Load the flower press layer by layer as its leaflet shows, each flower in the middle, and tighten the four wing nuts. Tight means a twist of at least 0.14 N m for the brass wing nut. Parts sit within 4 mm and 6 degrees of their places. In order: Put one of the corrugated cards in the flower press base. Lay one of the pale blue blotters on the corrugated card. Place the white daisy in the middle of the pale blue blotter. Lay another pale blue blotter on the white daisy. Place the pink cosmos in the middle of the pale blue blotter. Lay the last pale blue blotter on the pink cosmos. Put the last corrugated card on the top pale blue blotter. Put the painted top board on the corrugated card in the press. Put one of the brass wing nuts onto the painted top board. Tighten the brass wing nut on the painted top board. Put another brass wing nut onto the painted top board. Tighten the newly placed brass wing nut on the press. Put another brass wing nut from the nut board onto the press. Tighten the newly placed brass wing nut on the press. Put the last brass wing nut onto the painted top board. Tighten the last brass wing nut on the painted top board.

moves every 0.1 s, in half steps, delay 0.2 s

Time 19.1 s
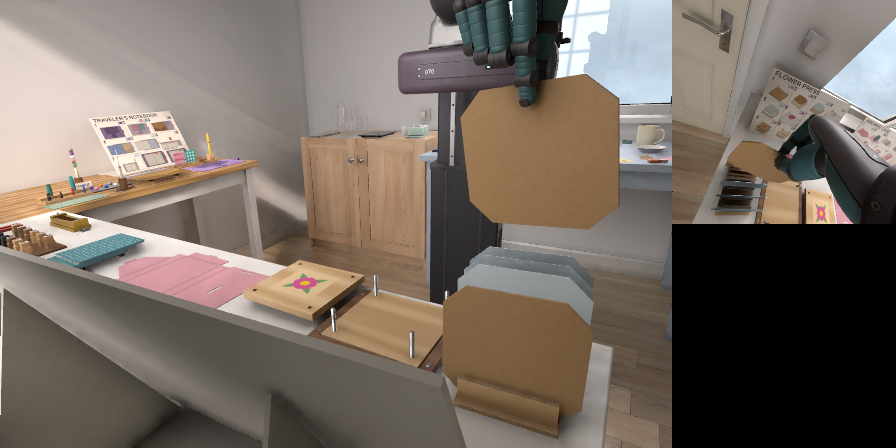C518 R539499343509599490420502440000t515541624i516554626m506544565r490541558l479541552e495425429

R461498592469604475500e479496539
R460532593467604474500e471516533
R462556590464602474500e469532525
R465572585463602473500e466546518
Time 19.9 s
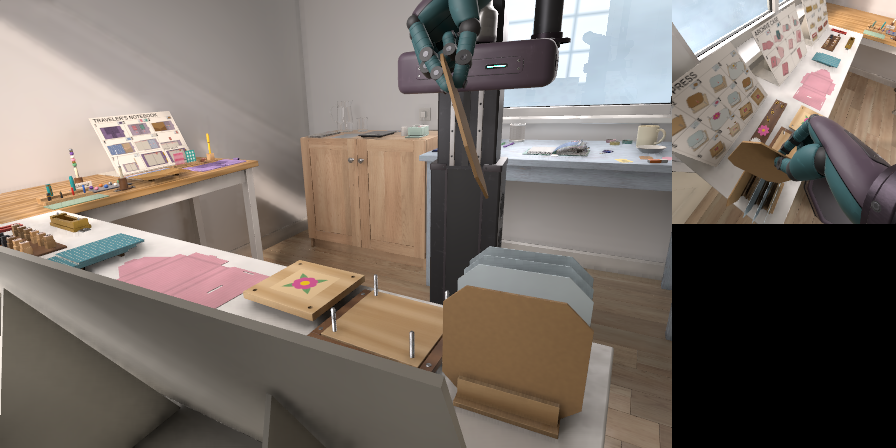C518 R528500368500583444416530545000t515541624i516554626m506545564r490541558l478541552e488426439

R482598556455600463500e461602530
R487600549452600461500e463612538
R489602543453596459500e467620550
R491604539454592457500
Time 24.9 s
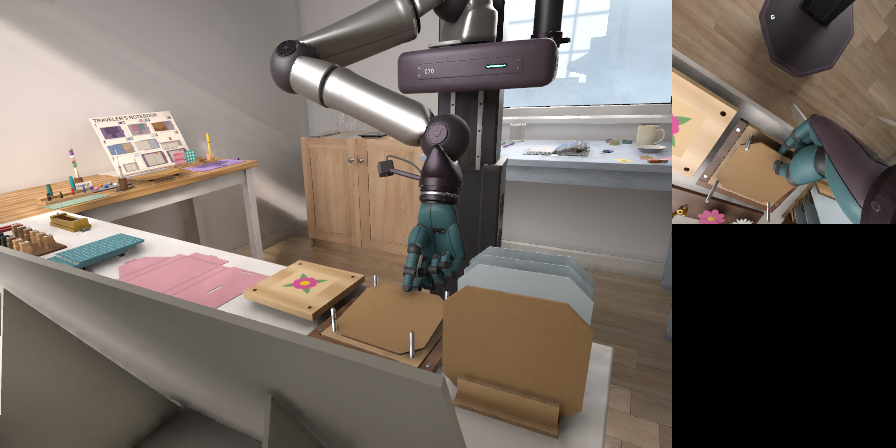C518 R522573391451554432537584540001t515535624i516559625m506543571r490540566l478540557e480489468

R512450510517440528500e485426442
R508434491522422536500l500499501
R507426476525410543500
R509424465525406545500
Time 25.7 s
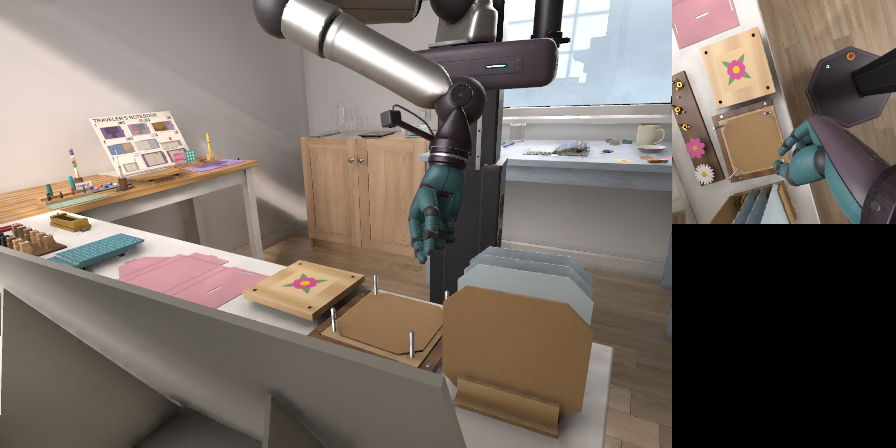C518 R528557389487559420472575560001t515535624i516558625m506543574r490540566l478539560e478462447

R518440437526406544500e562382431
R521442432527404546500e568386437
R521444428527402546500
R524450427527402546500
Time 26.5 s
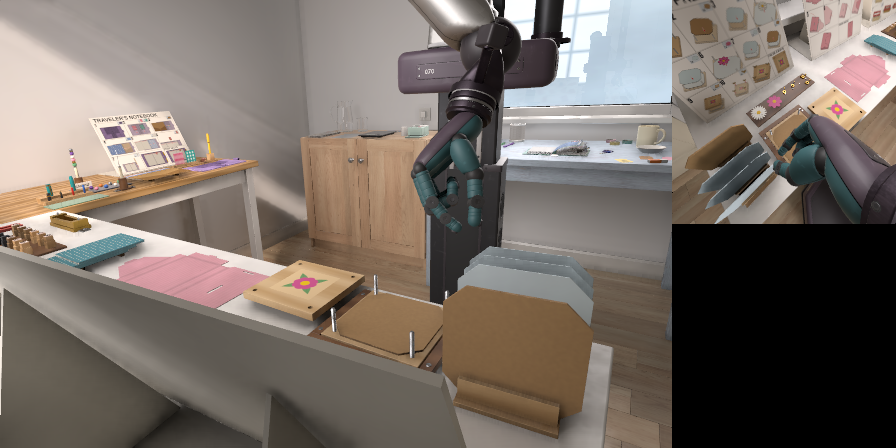C518 R535539369524585454404527499001t515535624i516558625m506543574r490540566l478539560e499424423

R531482420526406544500e566470465
R531500424526406544500e564486458
R529516435525408543500e558500457
R521524454519424537500e544510462
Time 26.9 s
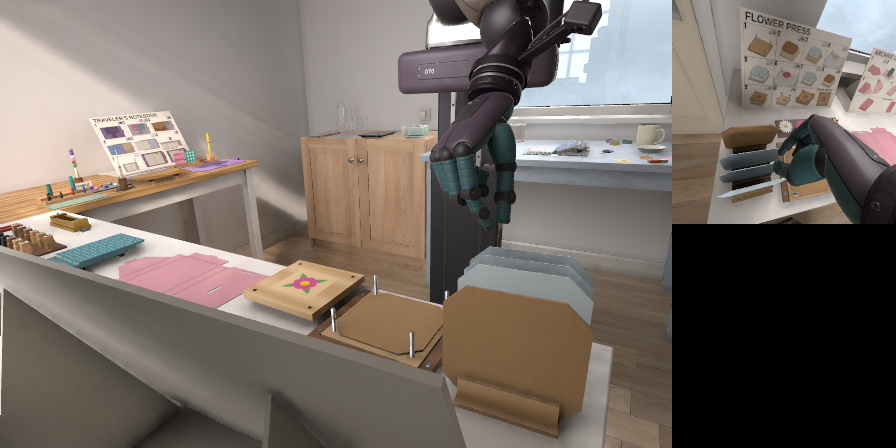C518 R540535356519596480413507451001t515535624i516558625m506543574r490540566l478539560e511415417

R513524473514446526500e529514471
R505516489507470514500
R501508498503486507500
R499502502
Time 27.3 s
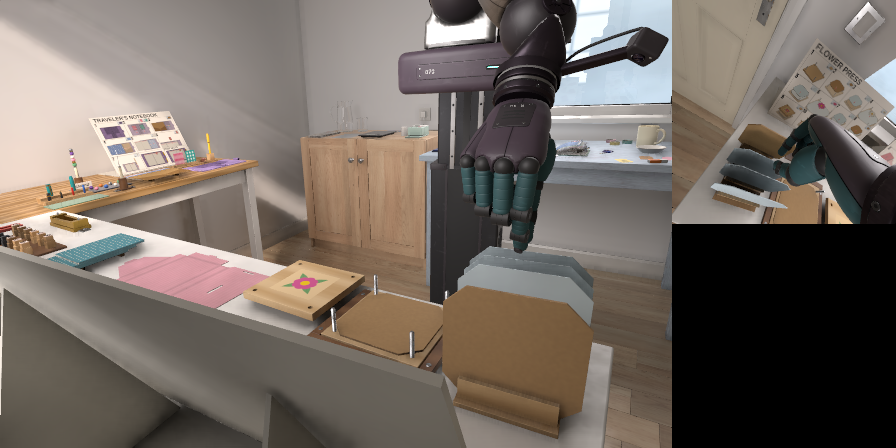C518 R543538347503600498443500418001t515535624i516558625m506543574r490540566l478539560e519415411

hold
hold
hold
hold
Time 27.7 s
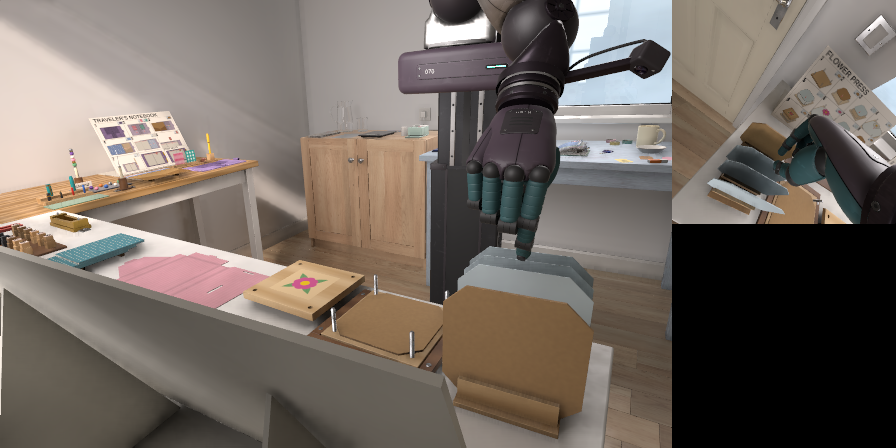C518 R543540347500600500448500414001t515535624i516558625m506543574r490540566l478539560e520416410

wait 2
R499508502
R499520502
R500534500
R500542500
R500540500
R499530502
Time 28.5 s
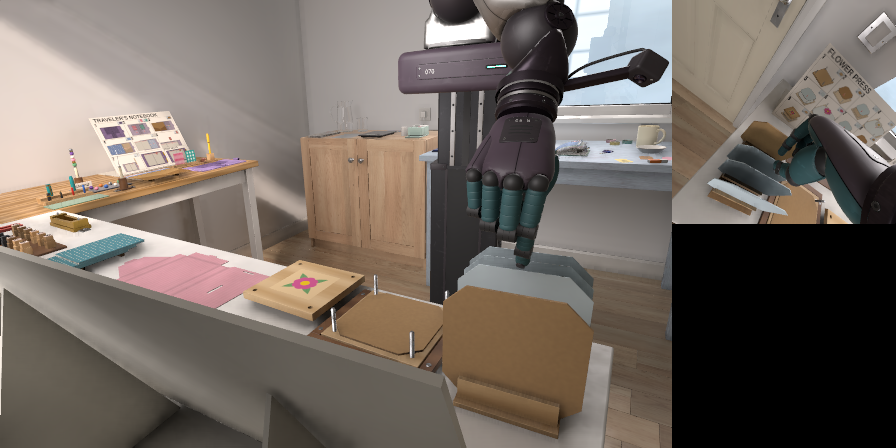C518 R543542347500600500448500415001t515535624i516558625m506543574r490540566l478539560e519418409

hold
R499508504
hold
R501500503
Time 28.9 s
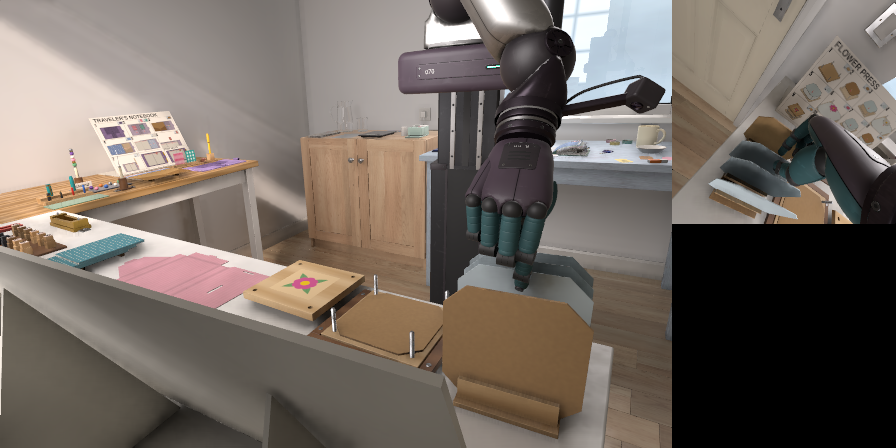C518 R543548347500600500448500415001t515535624i516558625m506543574r490540566l478539560e519423406

hold
hold
Rt500505500i500496500
hold
Rt500505500i500495500
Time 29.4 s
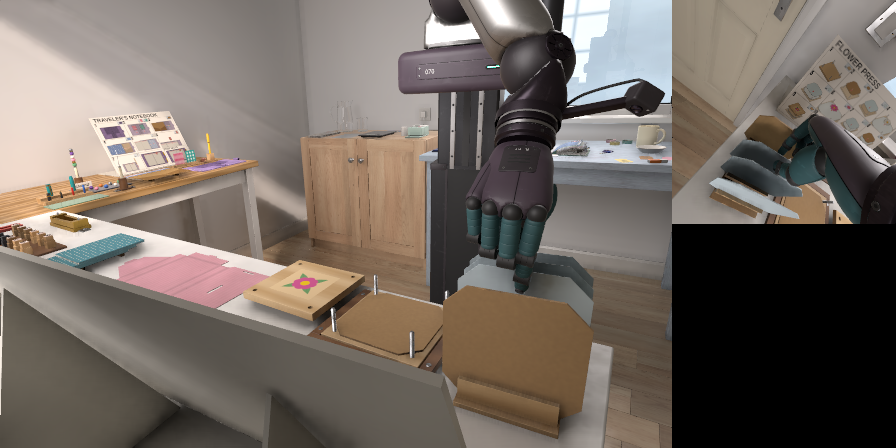C518 R543549347500600500448500415001t515535624i516558625m506543574r490540566l478539560e519424406

Rt500505500i500495500
R499492502t500503499i500498499
R499478502t501506497i501495497m500500498r500500498l501501498
R499452502t501507497i501494497m500500497r500500497
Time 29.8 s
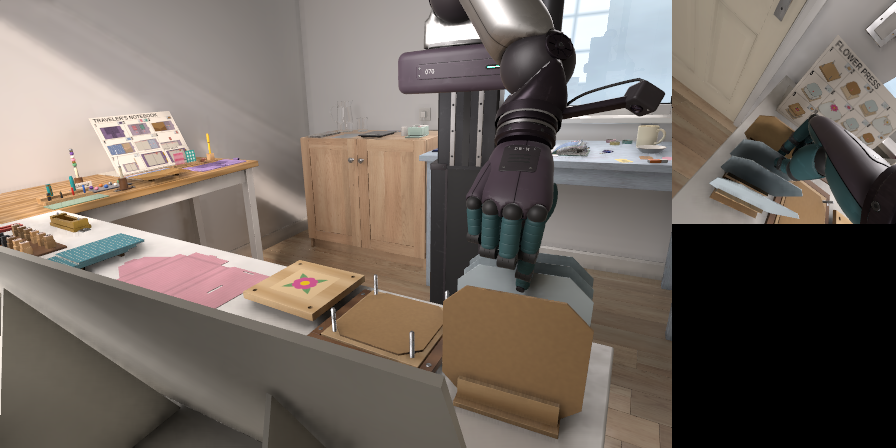C518 R543548347500600500448500415000t515540625i516554626m506543574r490540566l478539560e519424406

R498420503t501510497i501492497m500500497r500500497l501500497e508434534
R498386503500502500500m500500497r500500497l500500498e515408553
R498358503499506497500m500500497r500500497l500500498e522390572
R499350504496518492500t501508498m500500497r500500497l500500498e525390581
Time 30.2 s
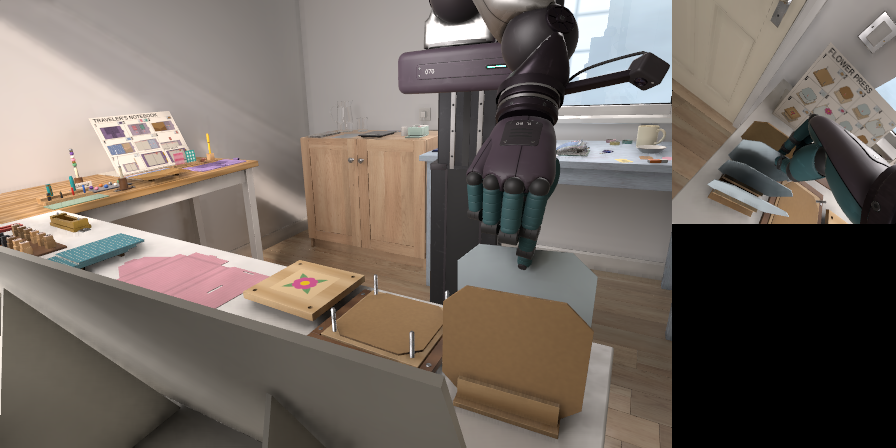C518 R543540346500600500448500415000t515542624i516553626m506543571r490540563l479539557e520418408

R497358508490536482500
R494374513483558472500m500500497r500501497l501501498
R488390518478578464500
R481402528474592459500
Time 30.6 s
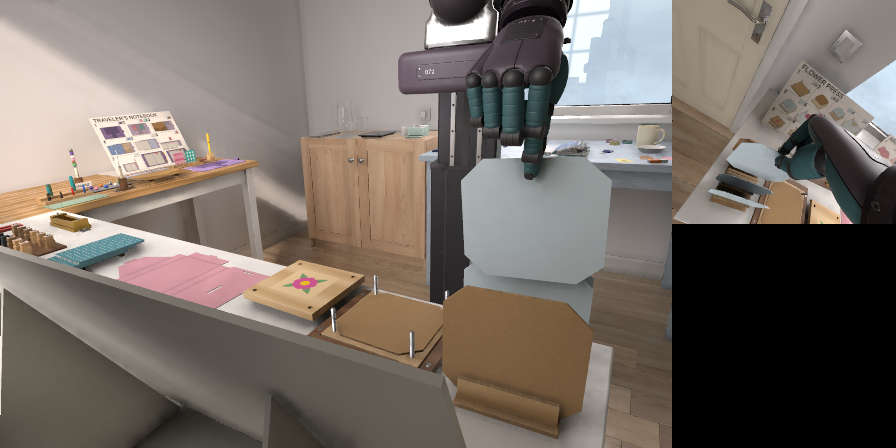C518 R543514347507600494434500425000t515542625i516553626m506543567r490540560l479540554e525397424

R475416541472596455500m500501499r500501499l500501499
R470438557472598455500
R462464568472598455500
R459494576472596455500
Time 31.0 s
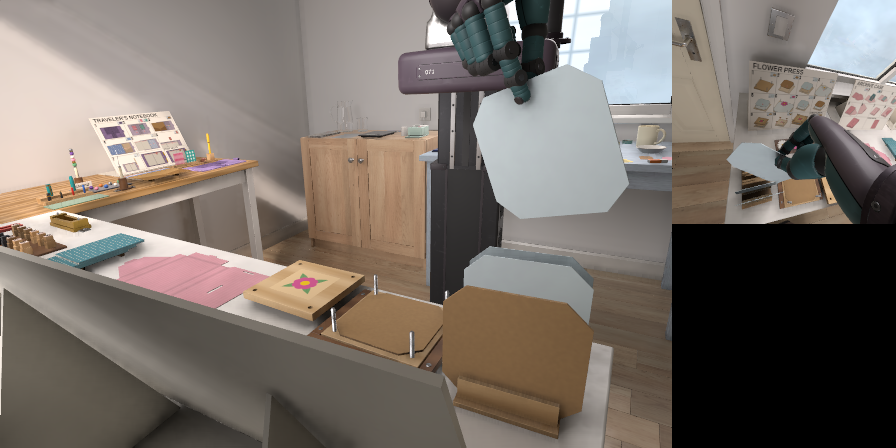C518 R541500351520594473408509462000t515542625i516553626m506544565r490541558l479541553e527389433

R457524579472598455500
R458546578472598455500
R463560574472598455500e479510491
R466568569472596455500
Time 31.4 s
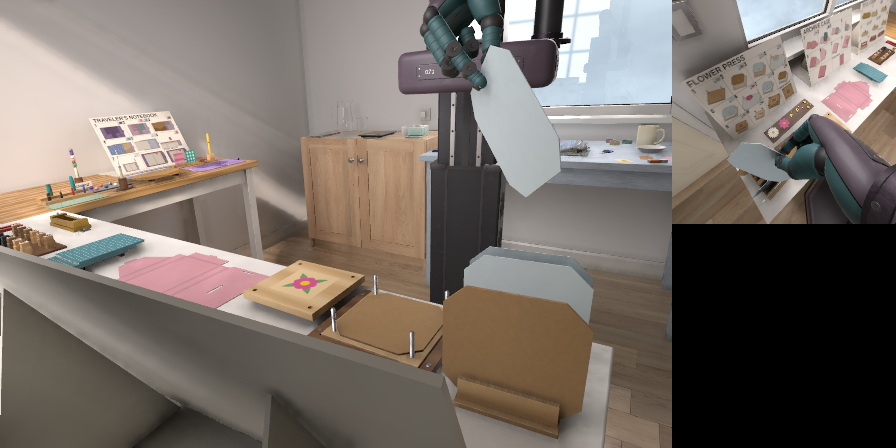C518 R534499362520582446406532512000t515542625i516553626m506544565r490542558l479541552e530384442

R471576565472598455500
R475580560472598455500
R478584555470600454500
R480586552470600454500e432562465
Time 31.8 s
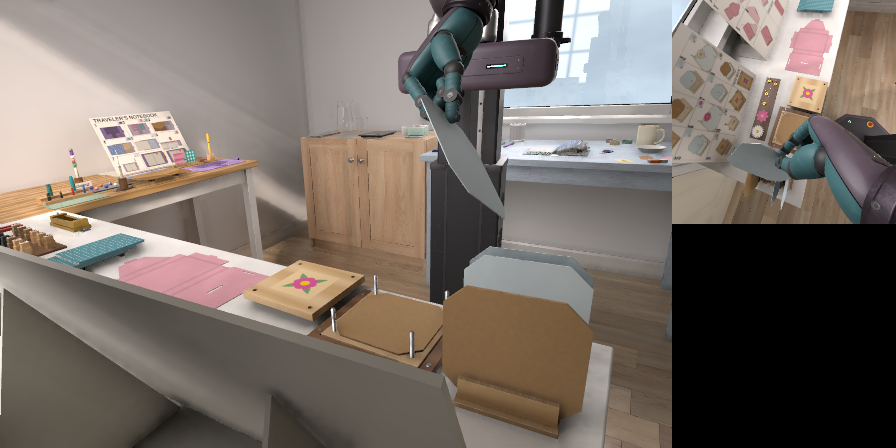C518 R528510372503567426436558550000t515542625i516553626m506544565r490542558l479541552e526386440

R484586547472598455500e420574469
R483588544472596455500e407588477
R485594541474594456500e397604485
R486602536478582461500
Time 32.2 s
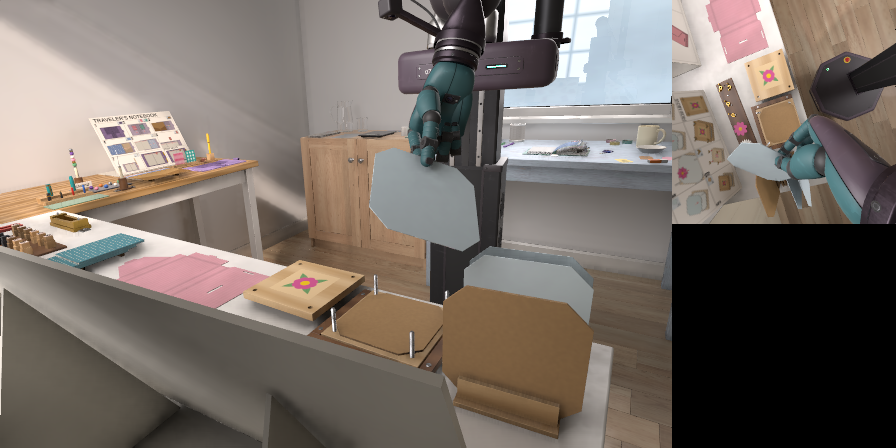C518 R524524379475557422486578561000t515542625i516553626m506544565r490542558l479541552e516396434

R486610532481562471500
R488604526488540482500
R493588522
R496558514
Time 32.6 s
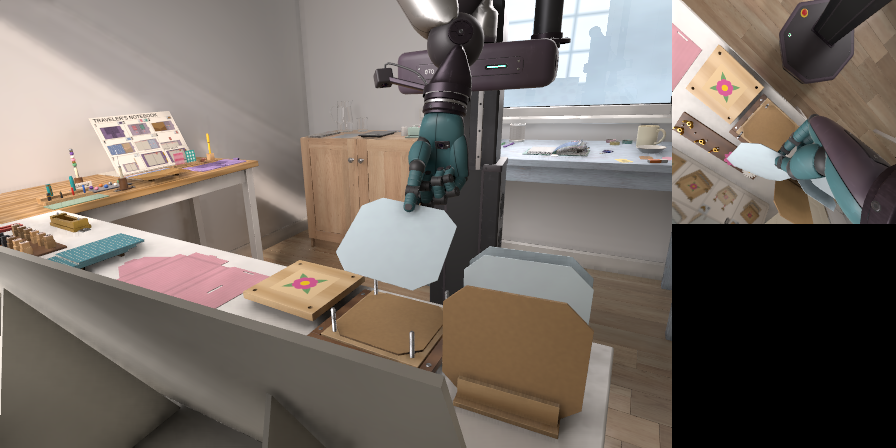C518 R521541385453554430527584547000t515542625i516553626m506544565r490542558l479541552e499415432

R499532509
hold
hold
hold
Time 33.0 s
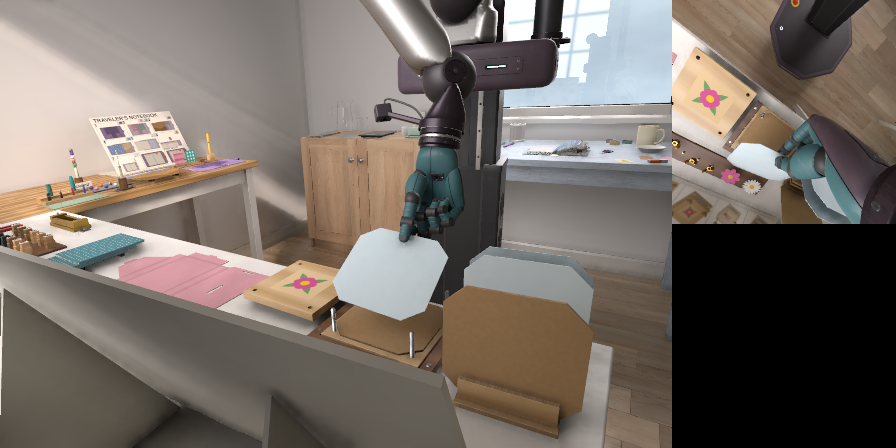C518 R520551387451554432532584544000t515542625i516553626m506544565r490542558l479541552e492429430

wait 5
R501512503496504495500
R502528504492506490500
R501544503490508486500
R498552499492508487500
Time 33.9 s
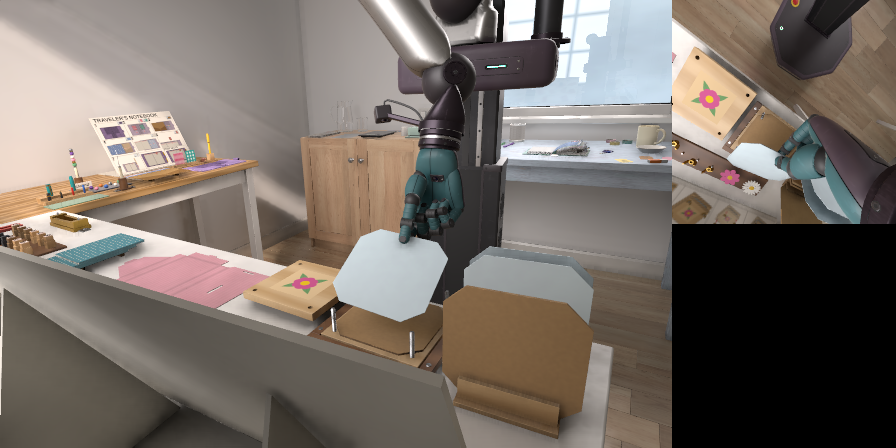C518 R520552387451554432532584544000t515542625i516553626m506544565r490542558l479541552e491430430

R497550498494506491500
R498546496
R502542504
R506542509
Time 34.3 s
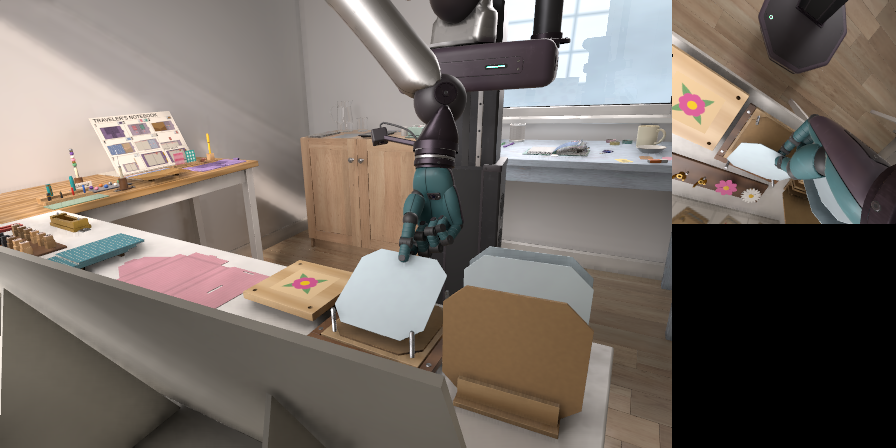C518 R520560387451554431540584538000t515542625i516553626m506544565r490542558l479541552e486440434

R508542513
R507540512
R505534511
R506526509
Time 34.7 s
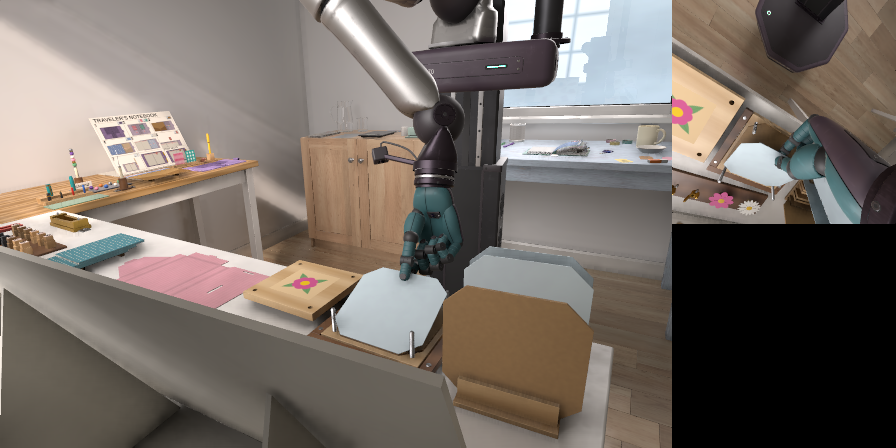C518 R520567388452554431540583537000t515542625i516553626m506544565r490542558l479541552e485448434

hold
hold
hold
hold
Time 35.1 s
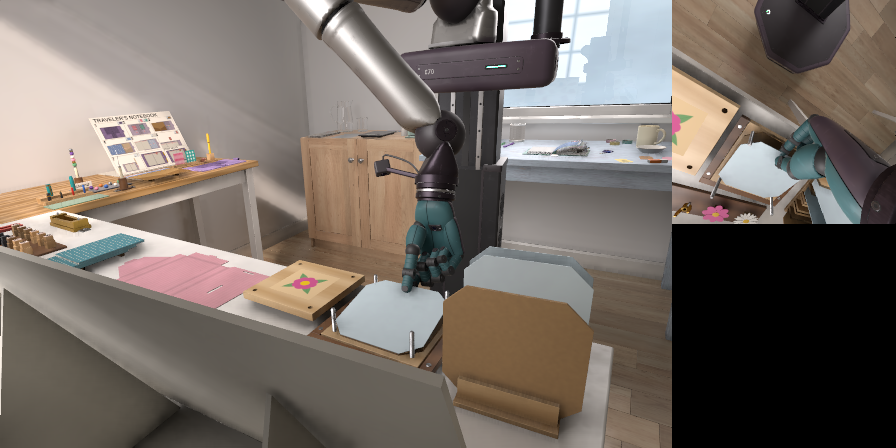C518 R521572389452554431540584537000t515542624i516553626m506544565r490542558l479541552e484454434

Rt501504499i501495499
Rt500501500i500499500
Rt500498500i500502500
Rt500496500i499504500
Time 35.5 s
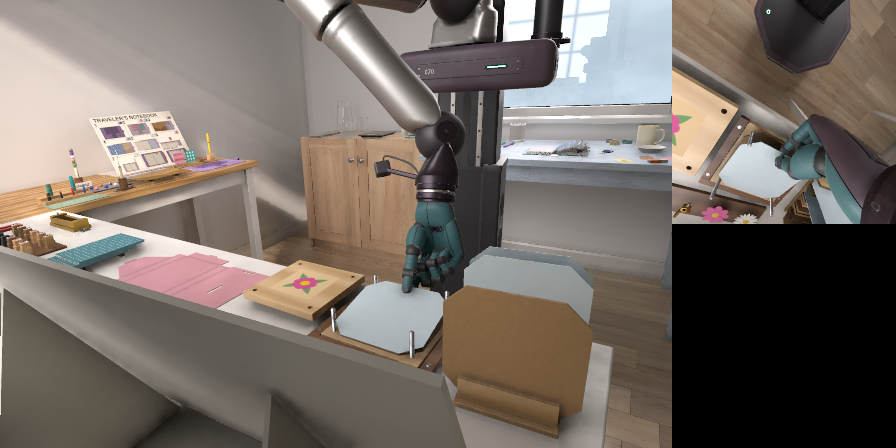C518 R521572389452554431540584537000t515542625i516554626m506544565r490542558l479541552e484454434

Rt500495499i499506499m500500502r500500502l500499502
Rt501495499i499507499m500499505r500499504
Rt501497499i500504498m500499507r500499504l501498503
Rt500499500i500501500r500500504l500498503
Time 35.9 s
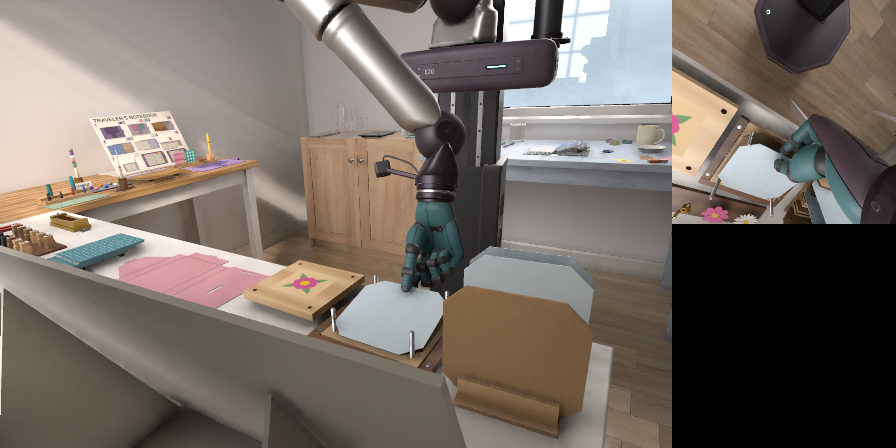C518 R521572389452554431540583537000t514537625i516556627m506544565r490542558l479541553e484454434

R501500503i500499500m500499503l500498503
R502500504m500500502r500500502l500500502
R507500512t500501500r500500502l501500502
R513500520m500501501
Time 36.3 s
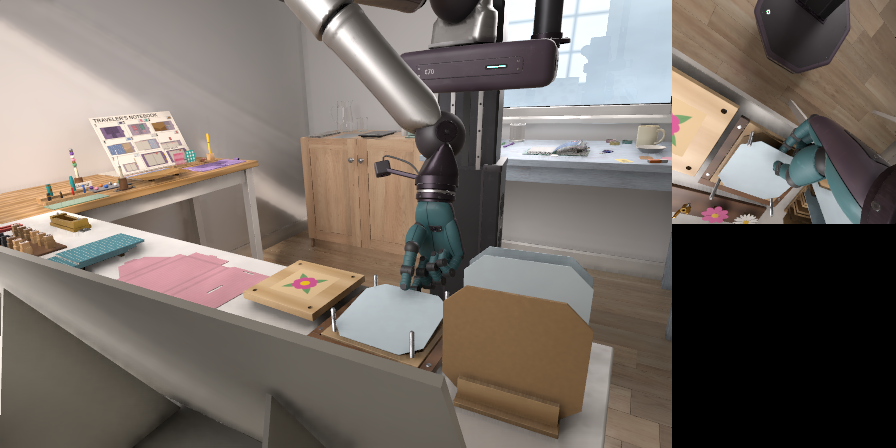C518 R521572389452554431540583537002t515534624i516560626m507543572r490541563l479539557e484454434

R519498529502496501500r500499501
R523494534502490504500r500499501l500501501
R519482529504474512500t500487500i499512500
R507466514506452523500t500475500i499524500
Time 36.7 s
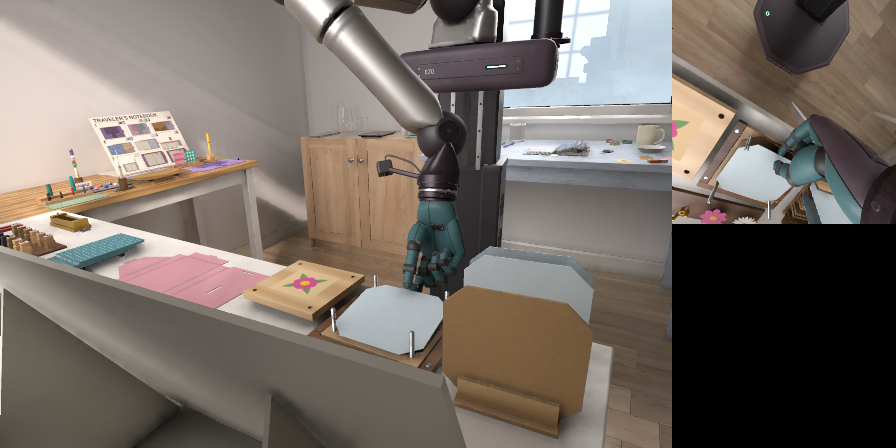C518 R523572391452554431540583538001t515535624i516559625m507544574r490541565l479538559e484455434

R494452494510430535500t500476500i499524500
R482446473513416545500
R472448455515408550500i500505500e583388421
R467456445515406553500
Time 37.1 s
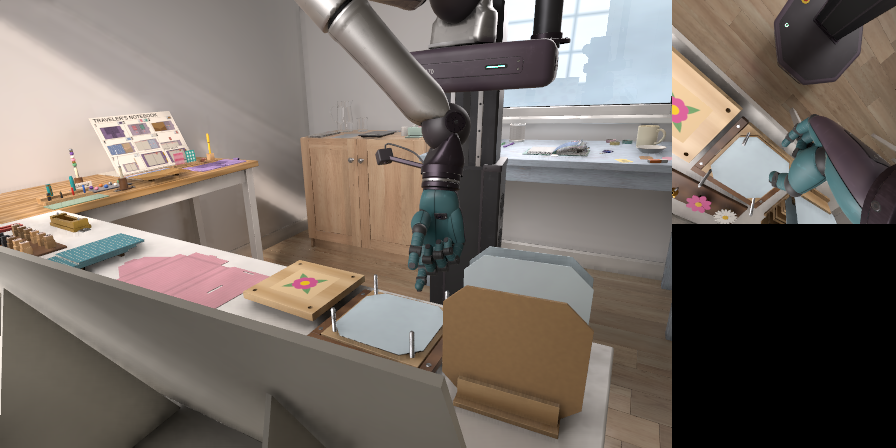C518 R525568394463552423521585548032t515514625i515580626m507544574r490540566l479539560e487449430

R464464435517408554500
R464474431519410555500
R462480427520410554500
R463486425521410555500
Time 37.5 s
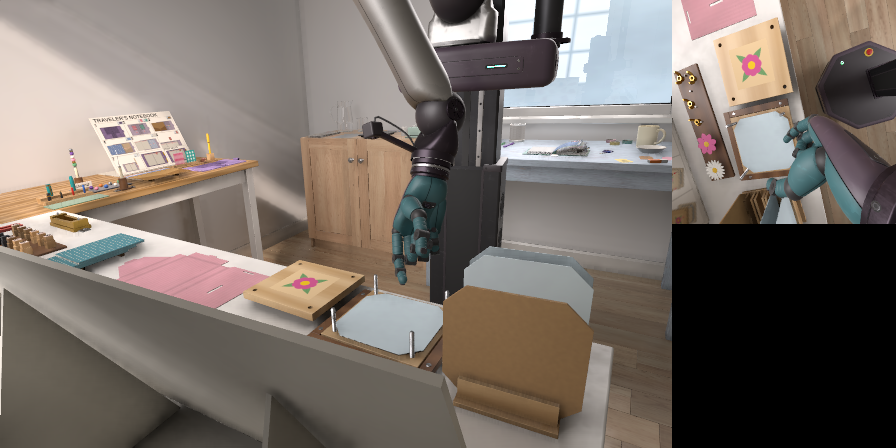C518 R521560385491553416468579553041t515508624i515585626m507544574r490540566l479539560e500433417

R463488422523410556500
R464492421525408557500
R465496419526408558500e601490449
R466498420529408558500
